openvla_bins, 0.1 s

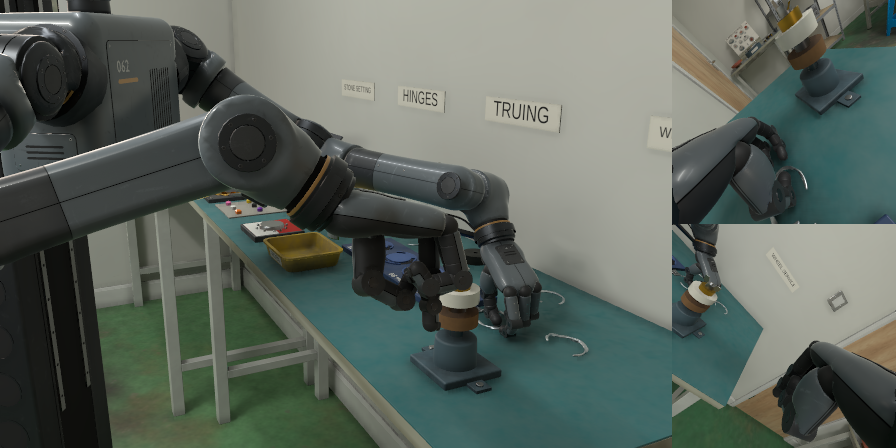R 83 83 563, 32 94 9, 92 -33 21, 0, tips 23 44 81, 24 48 124, 6 44 75, -13 40 67. L 259 165 993, 1 96 27, -33 -25 91, 7, tips 18 -30 107, 25 -62 109, 6 -44 75, -13 -40 66. Camera 433, -1 -96 -27

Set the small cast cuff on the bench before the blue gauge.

128 128 128 128 128 128 0 128 128 128 128 128 128 128 128 128 128 128 128 128 129 128 128 128 128 18 128 128 128 128 128 128 128 128 128 128 128 128
